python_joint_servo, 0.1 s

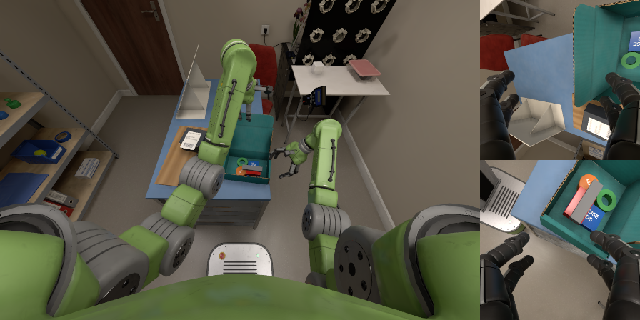R joints 14 -19 82 42 87 -145 25, 476 -178 944, -4 48 -88, 89 42 19, 80, tips 18 -48 147, 18 48 147, -18 47 146, -18 -48 147. L joints -24 23 57 56 44 -132 56, 644 -32 1163, 51 -15 -85, -83 20 -53, 120, tips 19 68 146, 18 -68 147, -18 -68 146, -18 68 147. Torso joints 744. Base. Head 0 57. Camera 103 -1 1577, 54 0 -84, 0 -100 0
right.servo_j([0.242, -0.337, 1.430, 0.727, 1.512, -2.524, 0.433])
right.gripper.move(0.080)
right.move_thumb(0.018, -0.048, 0.147)
right.move_index(0.018, 0.048, 0.147)
right.move_middle(-0.018, 0.047, 0.146)
right.move_ring(-0.018, -0.048, 0.147)
left.servo_j([-0.417, 0.400, 1.004, 0.975, 0.768, -2.300, 0.978])
left.gripper.move(0.120)
left.move_thumb(0.019, 0.068, 0.146)
left.move_index(0.018, -0.068, 0.147)
left.move_middle(-0.018, -0.068, 0.146)
left.move_ring(-0.018, 0.068, 0.147)
torso.move(0.744)
base.move(0.000, 0.000, 0.000)
head.move(0.002, 0.998)

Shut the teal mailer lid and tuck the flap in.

right.servo_j([0.286, -0.328, 1.428, 0.674, 1.544, -2.463, 0.509])
right.move_thumb(0.018, -0.048, 0.146)
right.move_index(0.018, 0.049, 0.147)
right.move_middle(-0.018, 0.048, 0.146)
left.servo_j([-0.395, 0.668, 0.837, 0.758, 0.715, -2.196, 0.987])
left.move_index(0.018, -0.068, 0.146)
left.move_ring(-0.018, 0.068, 0.146)
